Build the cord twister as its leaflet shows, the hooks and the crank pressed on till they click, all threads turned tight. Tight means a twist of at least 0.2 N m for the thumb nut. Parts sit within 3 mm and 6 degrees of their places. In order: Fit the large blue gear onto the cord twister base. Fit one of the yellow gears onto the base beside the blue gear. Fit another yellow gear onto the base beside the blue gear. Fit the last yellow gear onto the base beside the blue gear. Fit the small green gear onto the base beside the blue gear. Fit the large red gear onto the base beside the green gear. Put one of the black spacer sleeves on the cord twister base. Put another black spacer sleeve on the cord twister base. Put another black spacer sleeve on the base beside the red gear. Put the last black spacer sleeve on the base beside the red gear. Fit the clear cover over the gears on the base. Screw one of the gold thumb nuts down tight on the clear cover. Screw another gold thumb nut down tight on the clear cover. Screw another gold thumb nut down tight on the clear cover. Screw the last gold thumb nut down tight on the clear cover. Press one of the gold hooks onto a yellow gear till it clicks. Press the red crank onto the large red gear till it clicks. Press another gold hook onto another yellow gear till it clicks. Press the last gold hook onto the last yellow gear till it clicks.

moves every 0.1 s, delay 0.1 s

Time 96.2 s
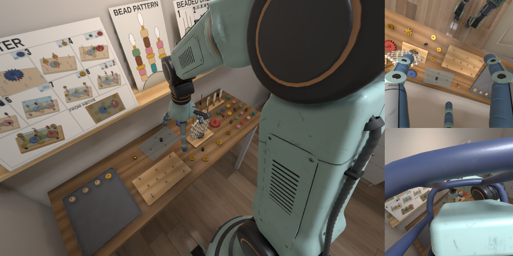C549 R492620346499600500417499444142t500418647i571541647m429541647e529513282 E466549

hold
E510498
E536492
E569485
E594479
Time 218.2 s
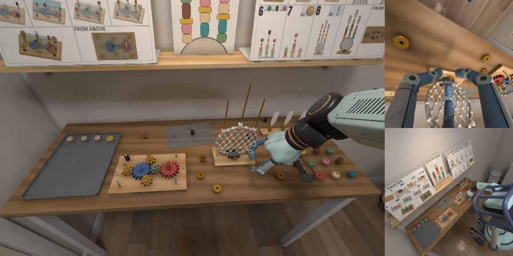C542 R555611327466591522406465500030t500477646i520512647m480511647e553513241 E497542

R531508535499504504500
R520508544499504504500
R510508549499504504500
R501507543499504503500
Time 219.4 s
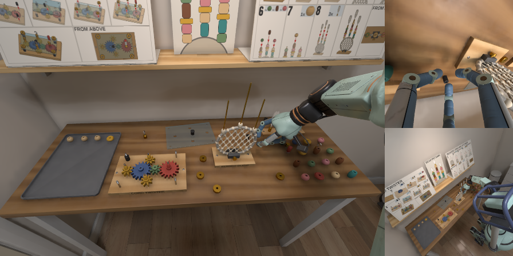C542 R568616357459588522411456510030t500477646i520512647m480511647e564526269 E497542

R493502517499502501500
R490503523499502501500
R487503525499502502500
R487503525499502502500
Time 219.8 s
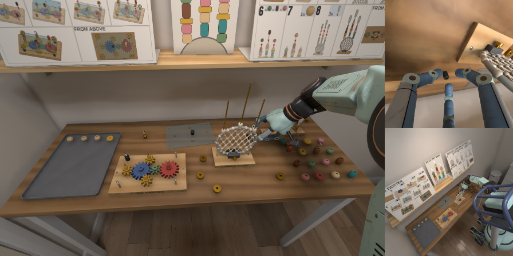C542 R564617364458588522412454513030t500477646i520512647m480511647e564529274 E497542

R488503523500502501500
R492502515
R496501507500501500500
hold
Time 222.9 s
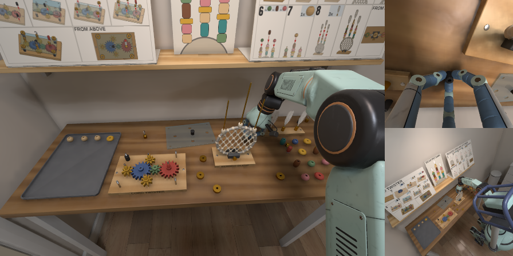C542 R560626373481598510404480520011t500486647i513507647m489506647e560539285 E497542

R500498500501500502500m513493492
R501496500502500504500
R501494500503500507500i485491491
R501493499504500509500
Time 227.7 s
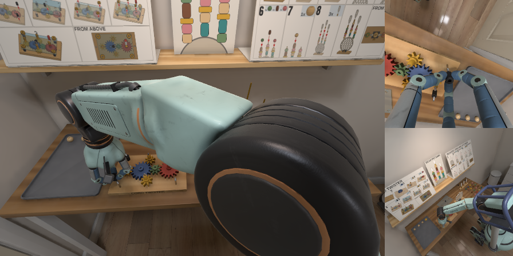C542 R443610314490600498401490505010t500487646i512507647m490506646e518531265 E497542

hold
hold
hold
R500503500
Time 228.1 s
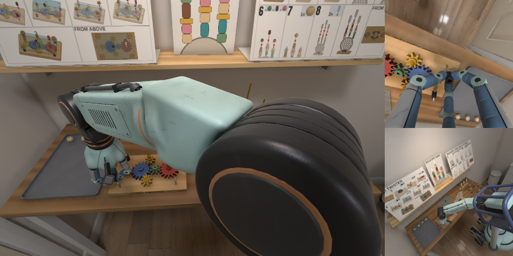C542 R443611314490599498401490505010t500487646i512507647m490506646e518531265 E497542

R501506500499500500500
R501508500
R500509500
R500512500
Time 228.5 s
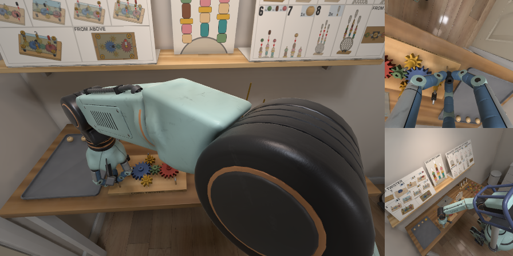C542 R443613314489599497401490505010t500487646i512507647m490506646e518532265 E497542

R500516500
R500518499
R501516499
R500511499
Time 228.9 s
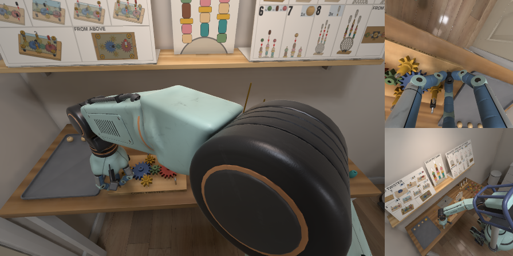C542 R443619314490599498401490506010t500487646i512507647m489506646e517533266 E497542

R500506499
R500503499
R500502499
hold
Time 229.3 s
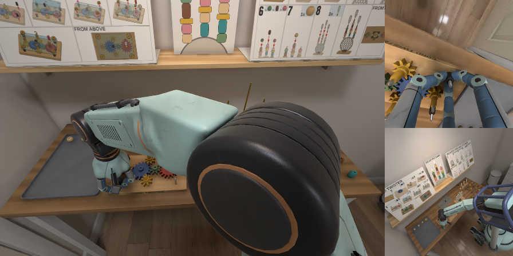C542 R443622314489599498401490506010t500488646i512508647m489506646e516533267 E497542

hold
hold
Rt501505498i492494496m506498498
Rt500499500i499500500m501500500
Rt500498500i502501500m498501500
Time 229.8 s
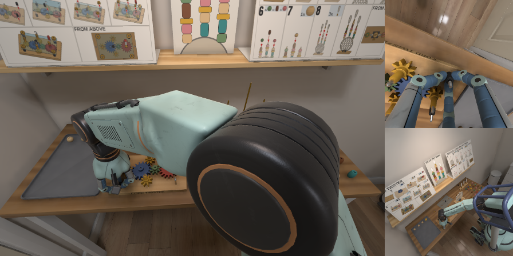C542 R443622314489599498401490506011t500487647i512508647m489506647e516533267 E497542

Rt500496500i504502500m497502500
Rt500494499i506503499m494503499
Rt500494500i505502500m494504500
Ri503501500m496503500
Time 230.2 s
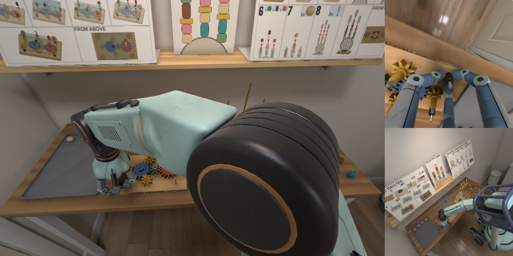C542 R443622314490599498401490506021t500482646i516510647m485509646e516533267 E497542

Rt500499500m499501500
hold
R500499500
R500496500
R500490500
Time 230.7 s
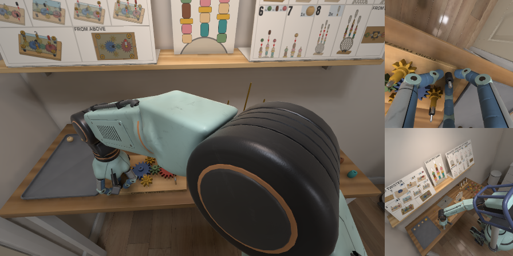C542 R443622314490599498401490506025t500480646i518511647m482510646e516533267 E497542

R502483500500501501500
R506477501500502501500
R517477501501504502500
R530481501502508505500
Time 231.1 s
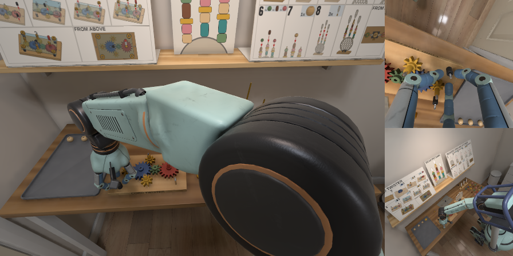C542 R445614314488599498401488508025t500480646i518511647m482510646e519531265 E497542

R539484502502511506500
R542486503502512506500
R544489503501512507500
R549489503501513508500
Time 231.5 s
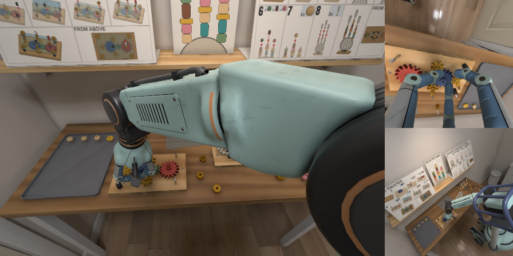C542 R464607315477597504406477525025t500480646i518511647m482510646e538520255 E497542

R553489504501513508500
R554490505501514509500
R555491506500514510500
R556491506499514509500
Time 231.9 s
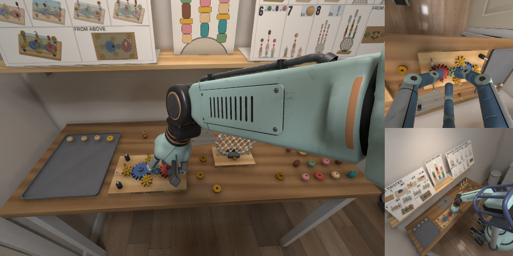C542 R484603317466594511416465541025t500480646i518511647m482510646e550515246 E497542

R555492506499513509500
R555492507499513510500
R555493507498513510500
R555493507497513510500
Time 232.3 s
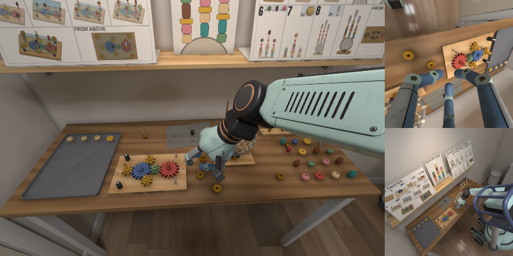C542 R508599320454587517432453557025t500480646i518511647m482510646e555512233 E497542

R554493508497513510500
R555493510496513511500
R555494512495512511500
R552494514495511511500
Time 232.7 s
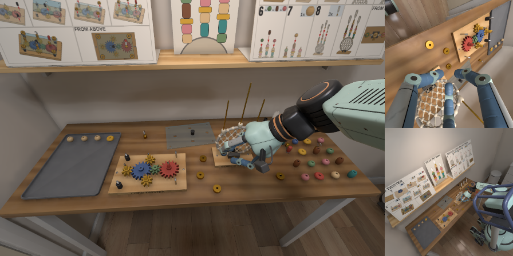C542 R531595324444579523453446570025t500480646i518511647m482510646e551512230 E497542

R551494517495511512500
R546495520496510511500
R541496525496509511500
R533497527496507510500
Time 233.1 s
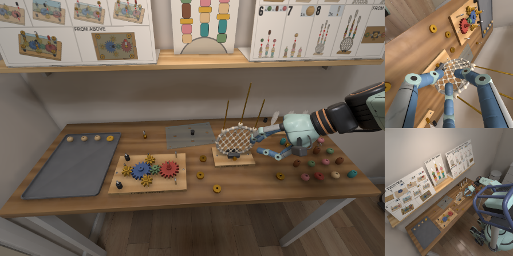C542 R552592332435570528474445579025t500480646i518511647m482510646e553514243 E497542

R526498529496506509500
R519499529496506508500
R514500531496506507500
R510501535497506508500
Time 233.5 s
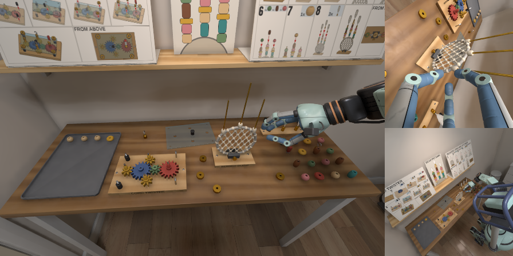C542 R562591344429563530489448584025t500480646i518511647m482510646e562519257 E497542

R505503543496507509500
R502505552495508510500
R499507554494508510500
R498509548495507509500
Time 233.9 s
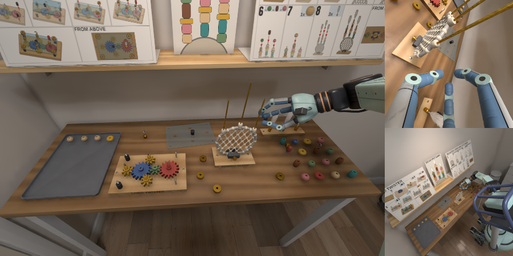C542 R564592367423555532506455589025t500480646i518511647m482510646e572532275 E497542

R497509540495505508500
R499509535495505506500
R501510533495505505500
R502511532495505504500
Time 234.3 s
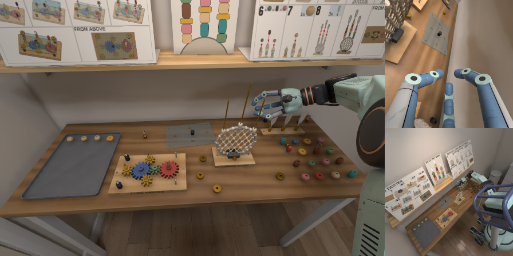C542 R564596383420550533516464592025t500480646i518511647m482510646e577544287 E497542

R504511529495504502500
R507511527494504500500
R508510522495503499500
R507508516497502498500
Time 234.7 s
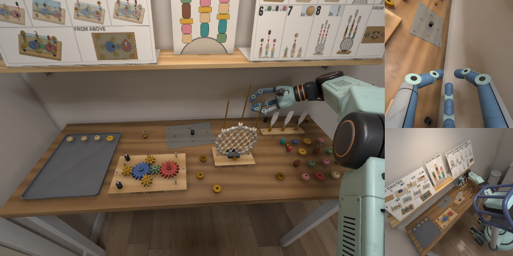C542 R566600394421552532520472594025t500480646i518511647m482510646e580555294 E497542

R505506510498502498500
R504504505499502498500
hold
R501500501
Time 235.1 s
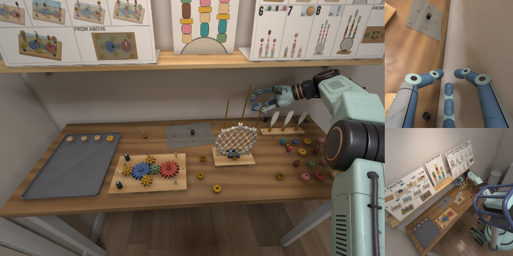C542 R569603397423555532521474594025t500480646i518511647m482510646e582562298 E497542

hold
R501501501
hold
R500500500
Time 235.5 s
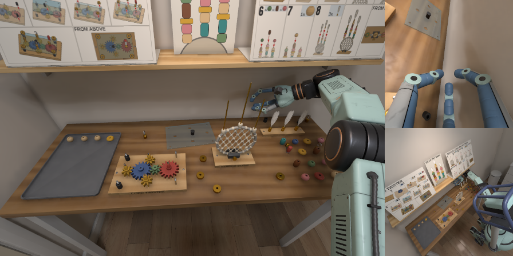C542 R569603398423556533521474594025t500480646i518511647m482510646e583563298 E497542

hold
R501501501499500499500
R504504503498500497500
R507507505498501496500
R509510506498501494500
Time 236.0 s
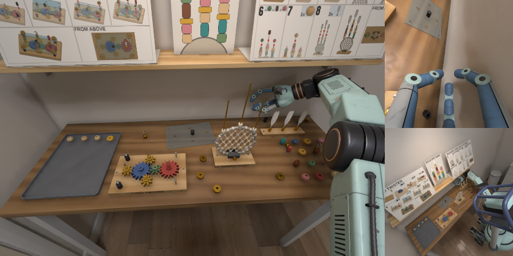C542 R570604399425558532521475595025t500480646i518511647m482510646e583566299 E497542

R511511506498501493500
R511512505498501492500
R512512503498502491500
R511512502498501491500
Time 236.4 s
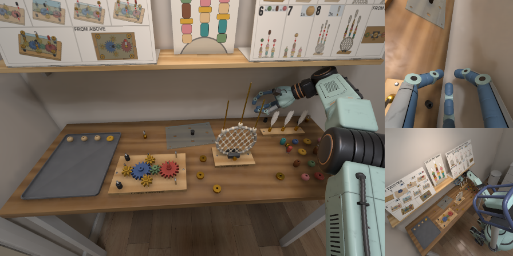C542 R574608401431566531520476595025t500480646i518511647m482510646e584571301 E497542

R511510502498501490500
R511511502498501489500
R510511501498501489500
R510510500498501489500
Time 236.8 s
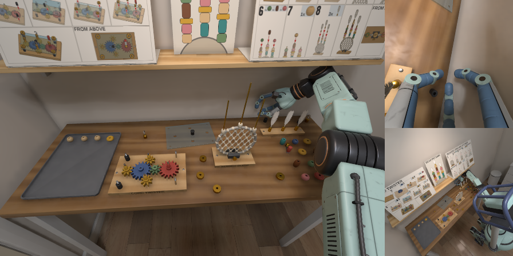C542 R579614401442576530518476595025t500480646i518511647m482510646e584573302 E497542

R508508500499501491500
R505504500499501494500
R502502500
R501501500500500498500
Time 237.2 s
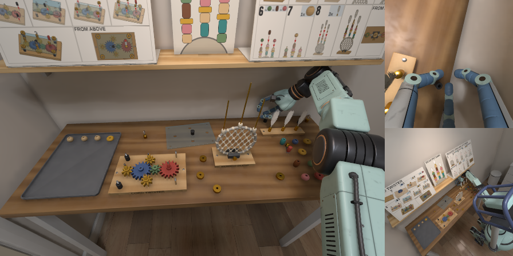C542 R583617401453584529516476596025t500480646i518511647m482510646e582572302 E497542

hold
R500500500
hold
hold
hold
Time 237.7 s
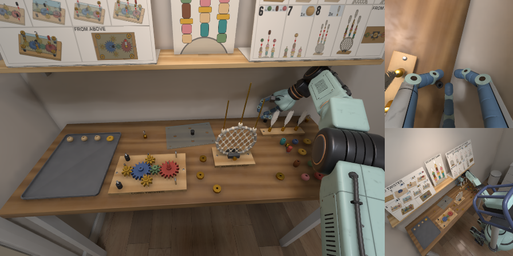C542 R583618401454584529516476596025t500480646i518511647m482510646e582571302 E497542

R503502500499500497500
R506504499498500494500
R508507499498501491500
R508508499498501489500
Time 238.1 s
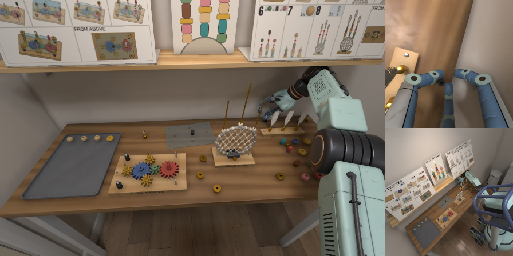C542 R585619401460587528515477596025t500480646i518511647m482510646e582572302 E497542

R507509499498501489500
R506510500498501490500
R504510500499500493500
R502510500
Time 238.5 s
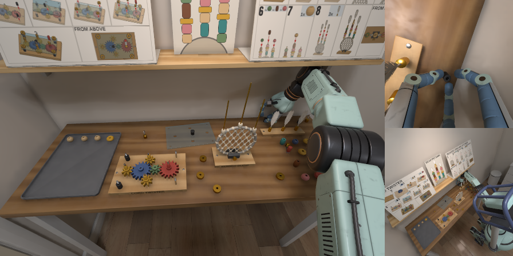C542 R589623401473593526513477596025t500480646i518511647m482510646e579570302 E497542

R501506500500500499500
hold
hold
Rt500504500i496497500m504498500
R500501500
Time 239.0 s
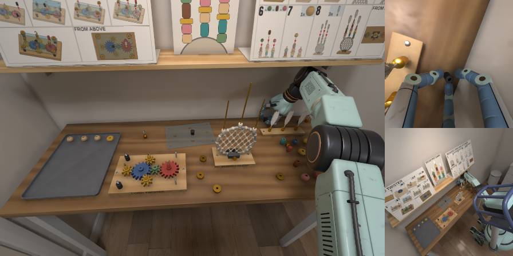C542 R589626401475593526512477596025t500480646i518511647m482510646e578569302 E497542

Rt500504500i495497500m504498500
Rt500504500i495497500m504497500
Rt500504500i495497500m504497500
Rt500502500i497498499m504497500
